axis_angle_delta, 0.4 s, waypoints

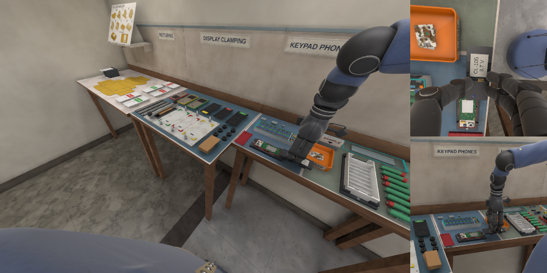R 627 -65 66, -1 1 -100, -99 13 1, 23, tips 0 -22 176, 15 24 178, -15 24 178. Camera 126 40 471, 64 41 -65, 53 -85 -1

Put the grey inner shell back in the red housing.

position: 2.5 7.8 0.6; rotation: -0.31 0.42 -0.86 0.1; gripper: 0.9; thumb: 0.0 2.3 -1.1; index: 0.0 -2.0 -0.8; middle: 0.0 -2.0 -0.8
